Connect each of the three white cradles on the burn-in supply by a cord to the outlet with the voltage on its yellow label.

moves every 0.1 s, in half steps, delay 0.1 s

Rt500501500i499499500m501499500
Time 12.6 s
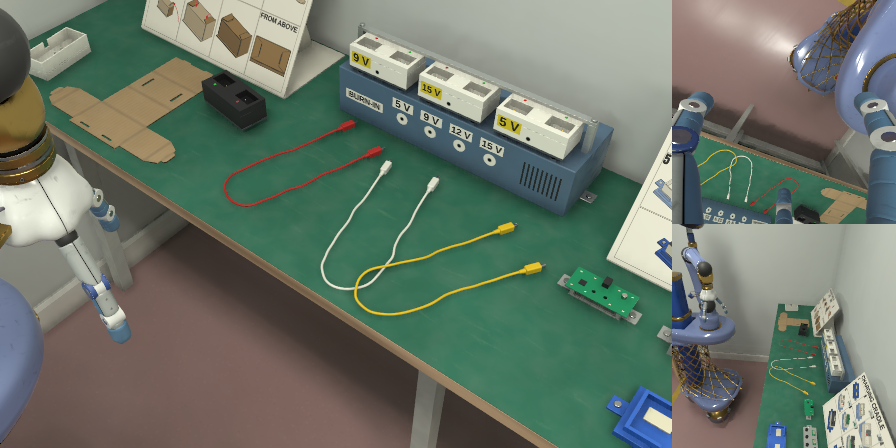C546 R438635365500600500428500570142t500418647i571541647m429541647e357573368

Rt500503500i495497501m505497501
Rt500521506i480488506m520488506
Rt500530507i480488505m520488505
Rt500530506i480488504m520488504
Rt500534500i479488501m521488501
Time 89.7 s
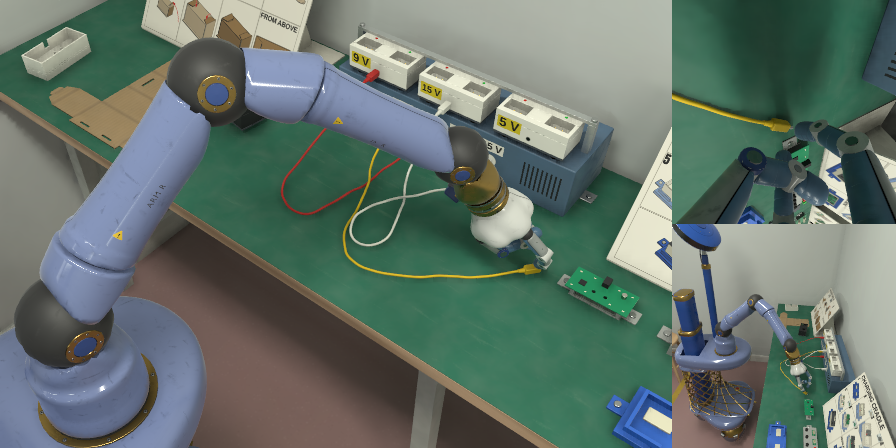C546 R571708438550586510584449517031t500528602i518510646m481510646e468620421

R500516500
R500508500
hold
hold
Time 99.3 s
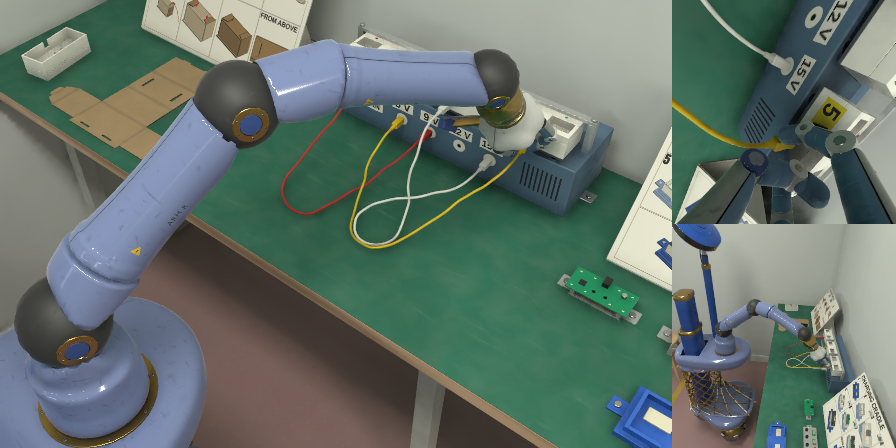C546 R572686476537580547551440562017t500528600i510497640m488503642e475623416

R498500504
R499500506
R499500506
hold
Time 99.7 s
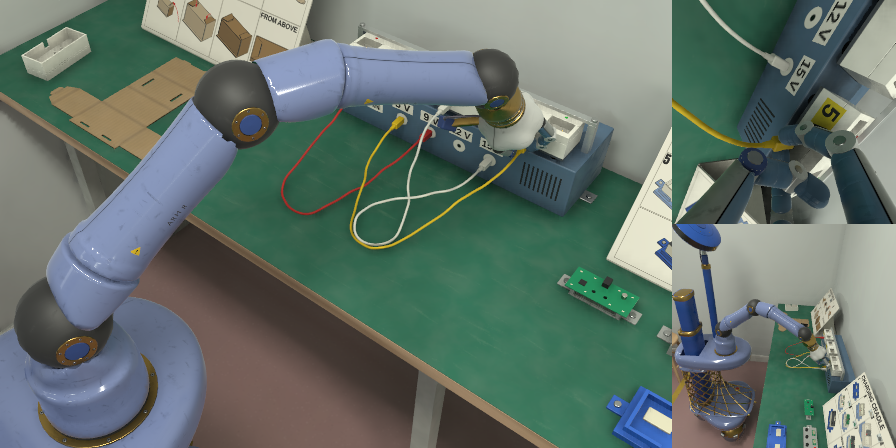C546 R572686476538580546551440562017t500528600i510498640m488503642e475623416

hold
hold
R498500504503504498500
R496500505505508497500
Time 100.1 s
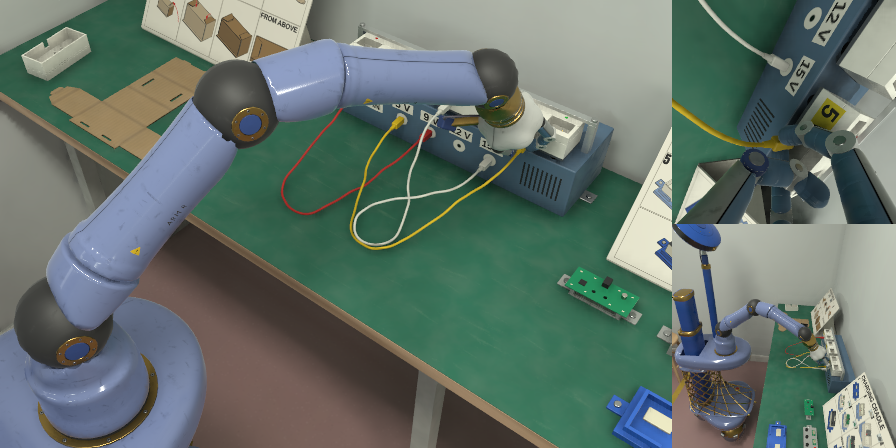C546 R572686476538580547551440561017t500528601i509498640m488503642e475623416

R497500507507510500500
R500502507510508505500
R503502508518504510500
R505502508524502515500
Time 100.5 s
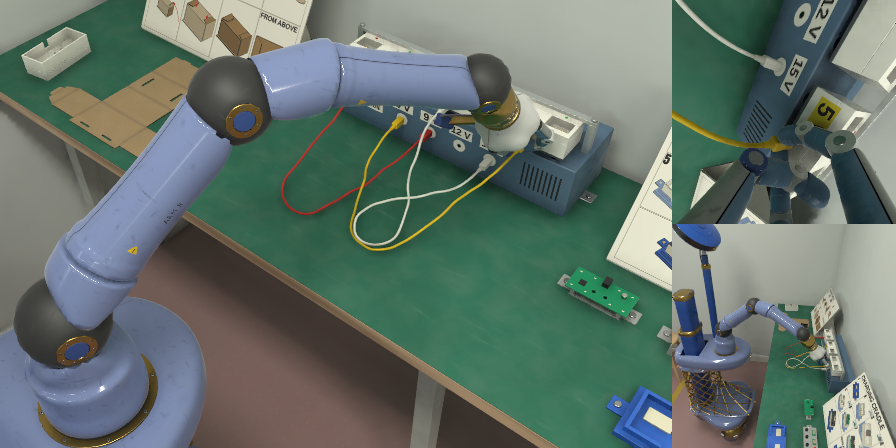C546 R571686477540577549556437554017t500528600i509497640m487501642e473622416

R507502507526502519500
R508500509524500515500
R506500510510500501500
R503502512492500484500
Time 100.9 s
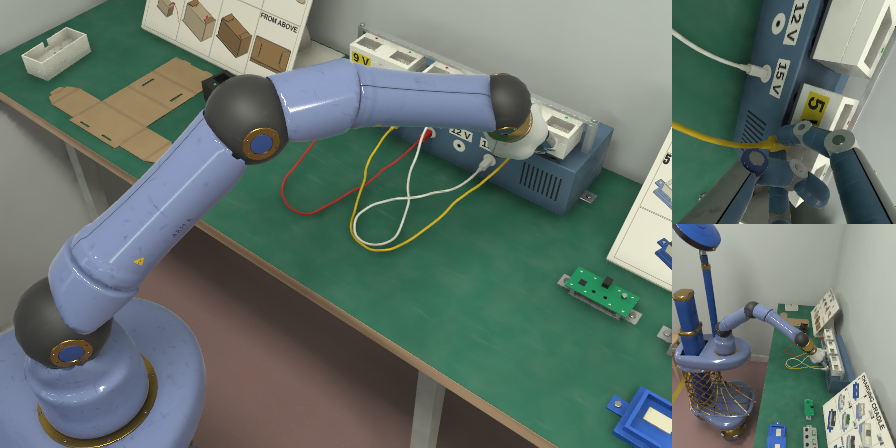C546 R572686477532573560564436543018t500528601i509496639m487500641e478624411

R501500513480498472500
R501502513475498468500
R501502513473500470500
R501502513473500470500
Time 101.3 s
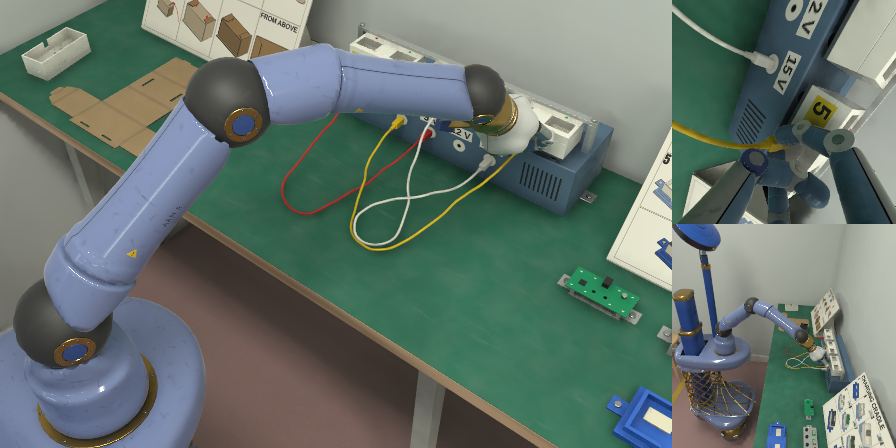C546 R572686478546573551551432552018t500528600i509494638m487498641e473621413

R503504512474500471500
R501504509479500475500
R503502508497500495500
R503502505512500516500
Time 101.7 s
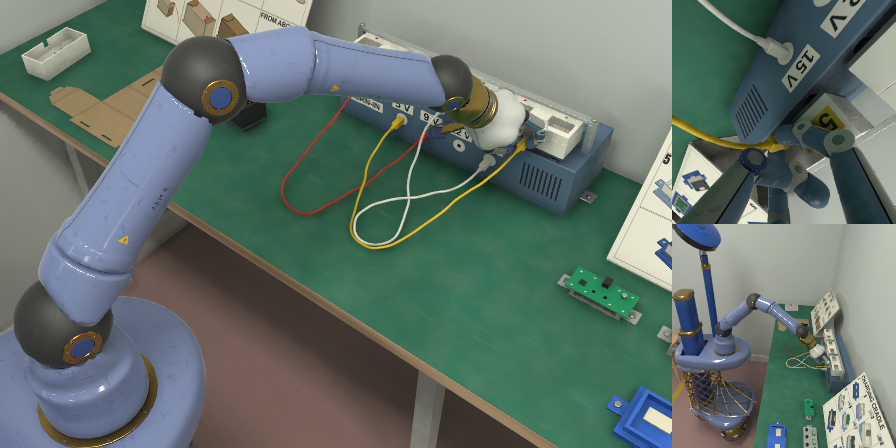C546 R572687479559570540538432562018t500528600i509495639m487499641e466618420

R505502504521500525500
R506502506523500525500
R506502506516498518500
R504502507507498507500
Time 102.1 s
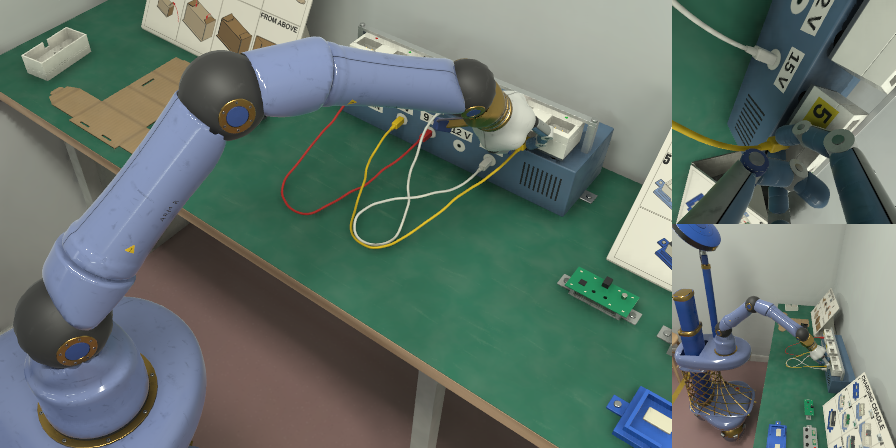C546 R573686479548573549550432553018t500528601i509495639m487499641e471620416

hold
hold
R498502504496498505500
R496502500491498508500
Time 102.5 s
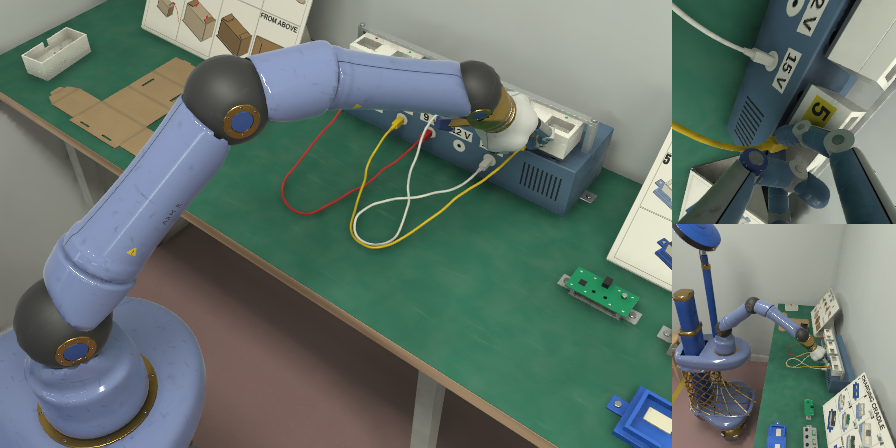C546 R573686479546573550551432552018t500528600i509495639m487499641e473621415

R493500497489500509500
R492500495489500509500
R493500497493500507500
R493500497
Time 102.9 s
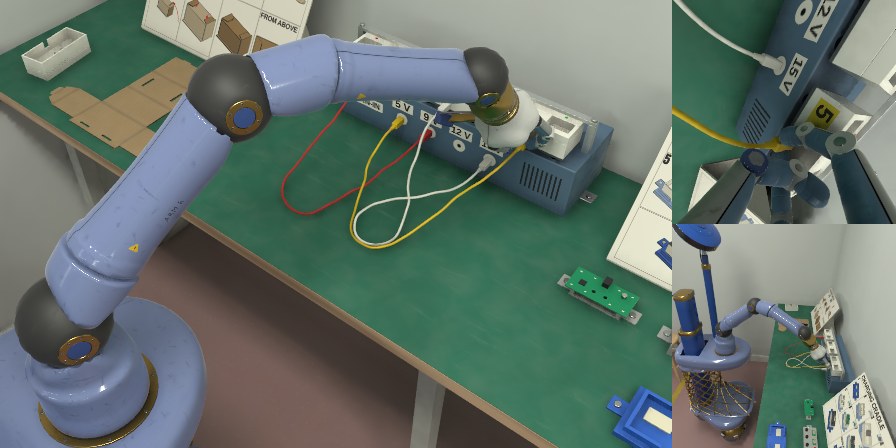C546 R572687478541579545555439557017t500528601i509499641m487504643e473622417

hold
R494498499
hold
hold
Rt500500501i502503499m503501497
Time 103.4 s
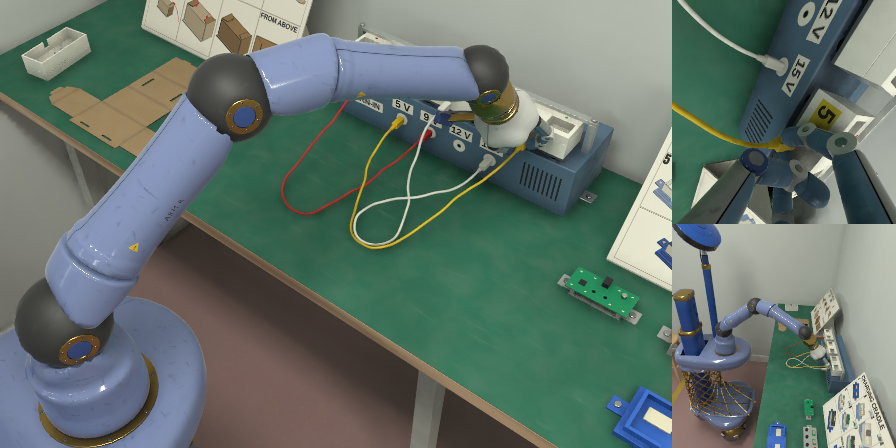C546 R571687477541580544556440558018t500528600i509501641m487505643e473622418

Rt500500502i508505499m492505499
R497498499i508505499m492504498
Ri508504498m491504498
Ri509506502m494503501
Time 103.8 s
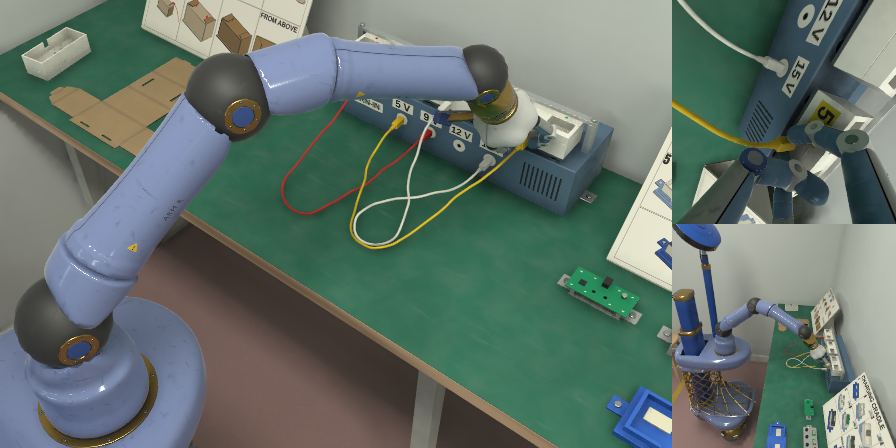C546 R571686477541580544556440558025t500528602i514505640m483508642e473622417

Rt500500499i504504505m499502504
Rt500500498i498502504m505499503
Ri496501503m505499503
Ri493500502m503499502
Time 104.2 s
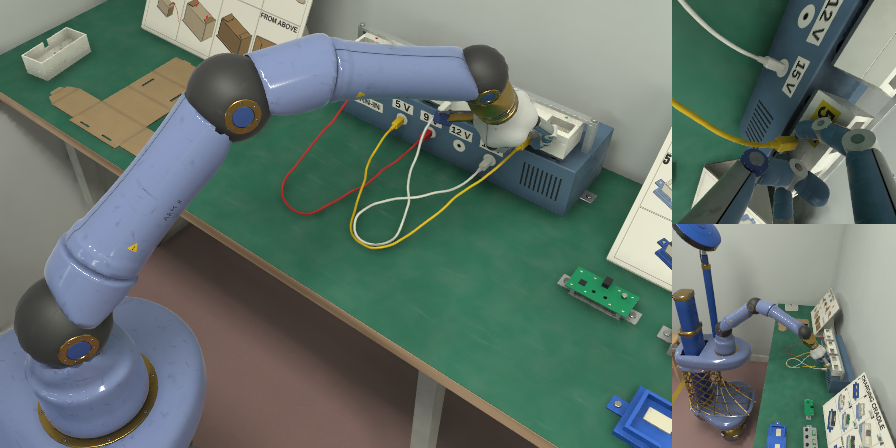C546 R571686477541580544556440558034t500528601i521509644m478511644e473622417

Ri498502503
Rt500500501i499502503
Rt500500502i503503504
R500500500i506505503
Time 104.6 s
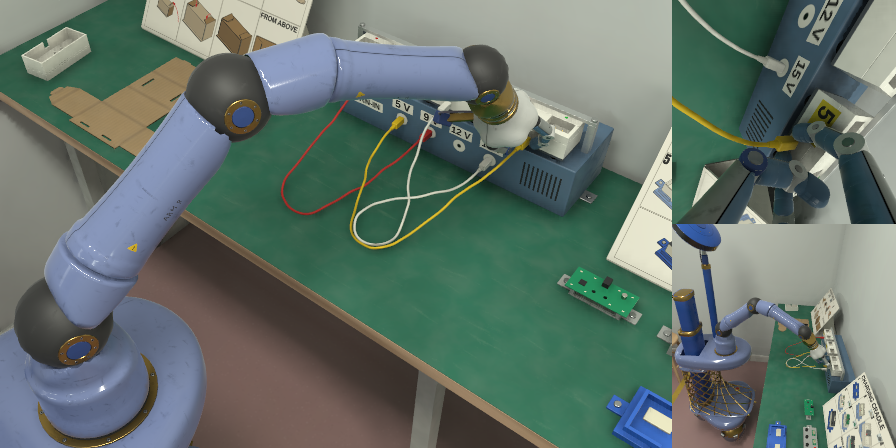C546 R571686477541580544555440558029t500528601i516509646m481510646e473622417

R498496497i508506501
R494490494i509506499
R486478485i508505498
R478464474i503502497e472472489
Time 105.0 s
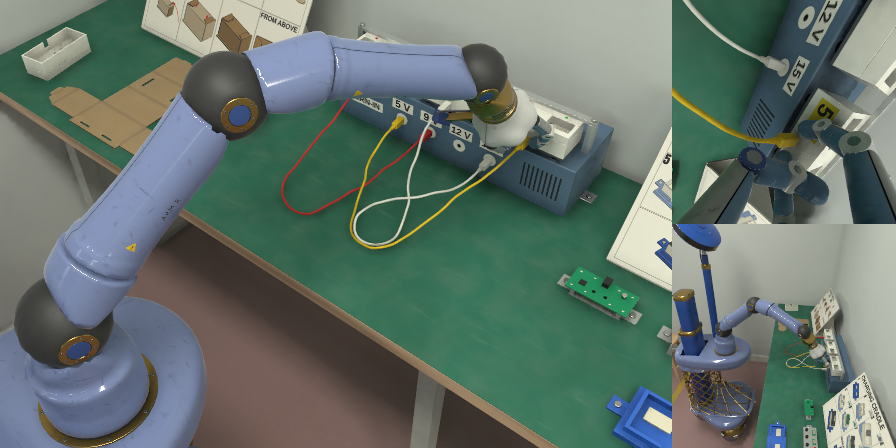C546 R570685476541580544555440558033t500528602i521512648m481510646e472621417

R469450463i497498499
R462438455i494496500
R456428445
R452420440i496498501
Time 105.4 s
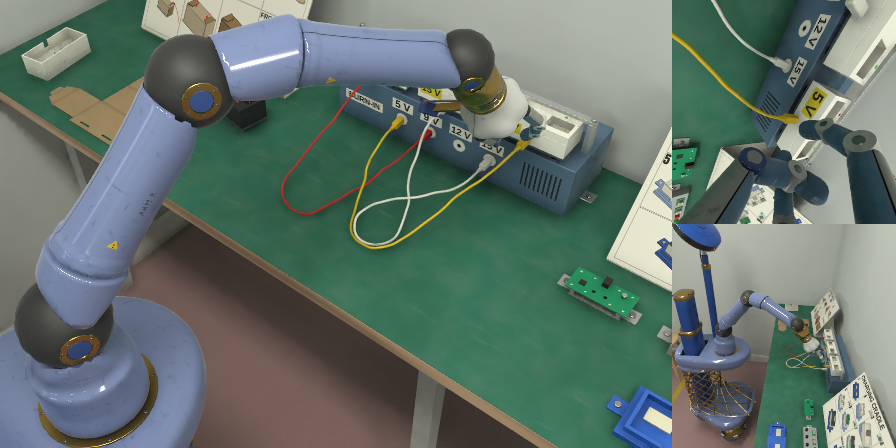C546 R563674467541580544555440557033t500528603i521512646m481510646e464613412

R454422444
R459428450
R467440459
R474452467
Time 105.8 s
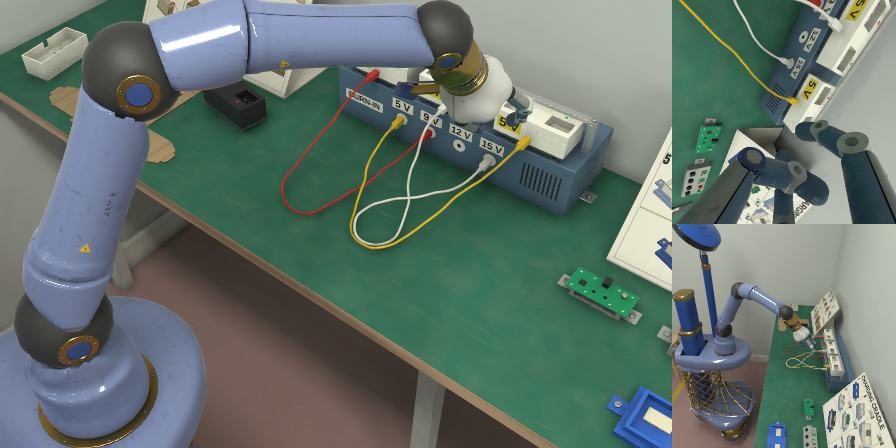C546 R555660457541580544555439557031t500528602i518511647m481510646e452604404

R483468478
R489480486
R496492493
hold
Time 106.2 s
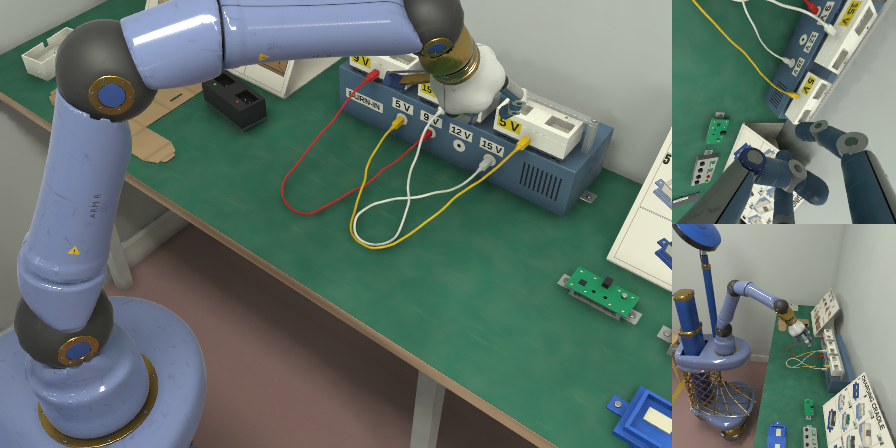C546 R550652452541580544555440558031t500528602i518511647m481510646e448601400

hold
hold
R500498500
hold
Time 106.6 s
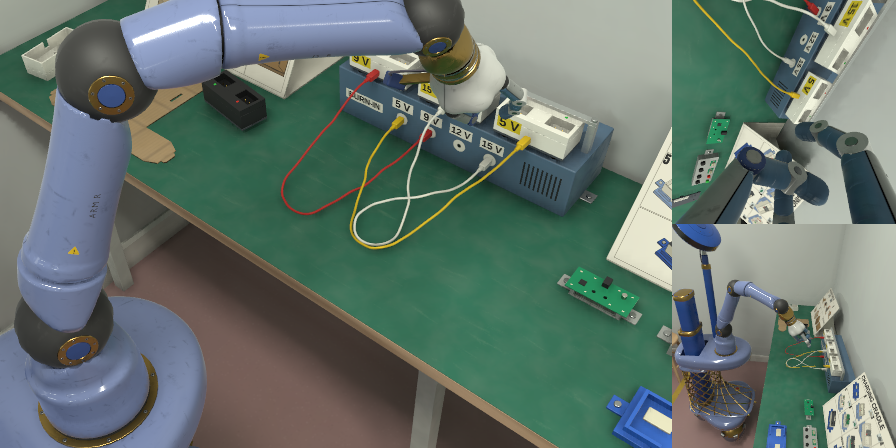C546 R551652452541580544555440558031t500528602i518511647m481510646e448601400

hold
hold
hold
hold
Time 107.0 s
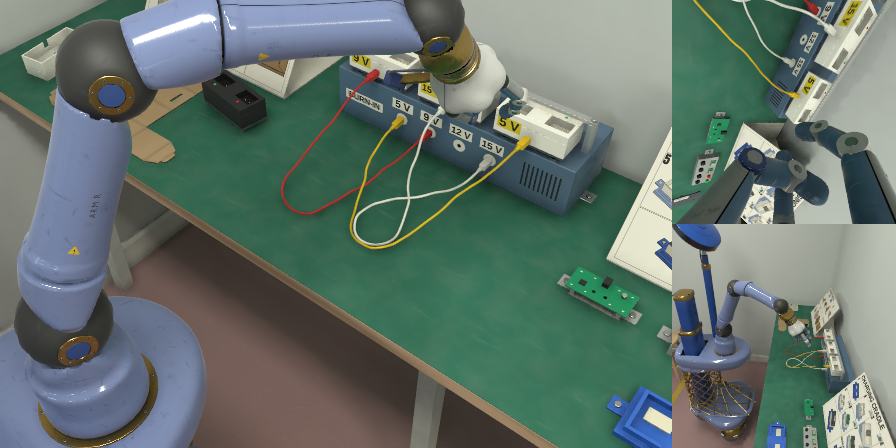C546 R551652452541580544555440558031t500528602i518511647m481510646e448601400

done
